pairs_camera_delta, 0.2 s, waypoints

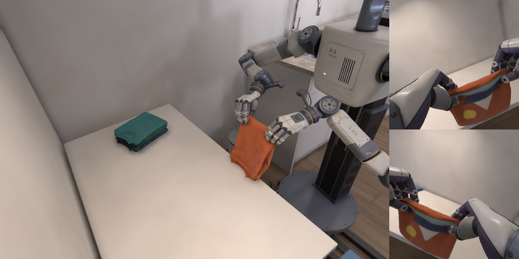R 216 -35 1023, -13 99 3, -76 -7 -65, 4, tips 15 35 125, 22 54 126, 3 53 126, -12 47 121, -28 49 109. L 286 25 932, -53 64 56, 76 7 64, 3, tips 15 -35 125, 22 -54 126, 4 -53 126, -13 -47 122, -27 -49 109. Base. Camera 1567, -8 -80 -59

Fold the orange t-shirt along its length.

R: position x=+1 y=-17 z=-11 rotation rx=+1.6 ry=+1.6 rz=-2.3 grip=-4 thumb thumb_x=+2 thumb_y=+23 thumb_z=-8 index index_x=-2 index_y=-13 index_z=-5 middle middle_x=+1 middle_y=-7 middle_z=-4 ring ring_x=+0 ring_y=-1 ring_z=+0 little little_x=+0 little_y=+0 little_z=+0 | L: position x=+1 y=-17 z=-11 rotation rx=+1.3 ry=+1.8 rz=-2.6 grip=-3 thumb thumb_x=+1 thumb_y=-22 thumb_z=-8 index index_x=-2 index_y=+12 index_z=-5 middle middle_x=+0 middle_y=+7 middle_z=-3 ring ring_x=+1 ring_y=+1 ring_z=+0 little little_x=+0 little_y=+0 little_z=+0 | base forward=+0 left=+0 turn_left=+0.0
